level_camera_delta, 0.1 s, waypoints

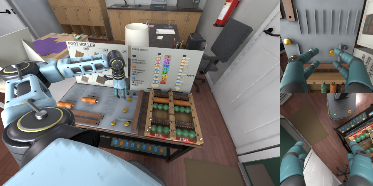R 396 286 -22, 0 100 0, -74 0 67, 112, tips 19 -66 131, 19 66 131, -19 66 131, -19 -66 131. L -101 447 384, 1 100 0, 17 -1 99, 36, tips 19 26 131, 19 -26 131, -19 -26 131, -19 26 131. Base. Head 33 49. Camera 549, 0 75 66, 100 0 0

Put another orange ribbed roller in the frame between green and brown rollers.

R501500500500499500500 L454499502499500500501t500500500i500501500m500500500r500499499 B500500500 E499500
